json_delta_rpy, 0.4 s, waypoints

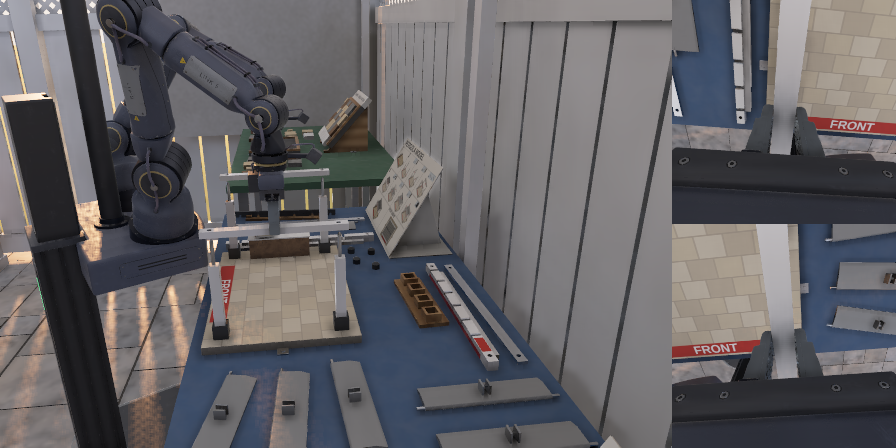R 195 -475 1046, 0 0 -100, -46 -89 0, 21. L 390 -103 1047, 1 0 -100, -46 -89 0, 21. Base. Camera -249 -1385 1428, 51 78 -35, 83 -55 -2

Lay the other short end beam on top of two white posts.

{"right": {"position": {"x": 0.5, "y": -0.3, "z": -10.0}, "grip": 0.00}, "left": {"position": {"x": 0.5, "y": -0.3, "z": -9.9}, "rotation": {"roll": 0.1, "pitch": 0.5, "yaw": 0.2}, "grip": 0.00}, "base": {"forward": -0.1, "left": 0.0, "turn_left": 0.0}}
